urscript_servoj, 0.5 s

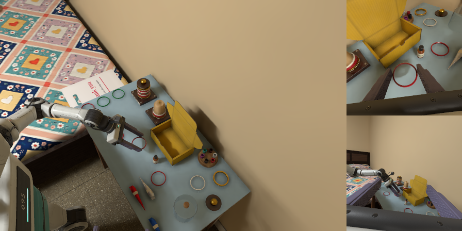R joints 24 26 25 128 -75 88 -20, 394 -165 1126, 36 93 -7, 93 -36 0, 128. L joints 20 55 -24 118 -134 63 19, 539 262 827, 65 -24 -72, -34 -94 0, 71. Torso joints 292. Base. Camera 438 -319 1871, 24 53 -81, 94 -32 7
servoj([0.4135, 0.4571, 0.4413, 2.2427, -1.3173, 1.5274, -0.3566]) # right
rq_move(0) # right
servoj([0.3456, 0.9543, -0.4213, 2.0649, -2.3340, 1.1012, 0.3378]) # left
rq_move(114) # left
set_torso([0.292])
set_base([0.000, 0.000, 0.0000])

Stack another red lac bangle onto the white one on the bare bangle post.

servoj([0.5429, 1.0194, -0.3522, 1.8196, -2.0882, 1.1592, 0.1411]) # left
rq_move(119) # left
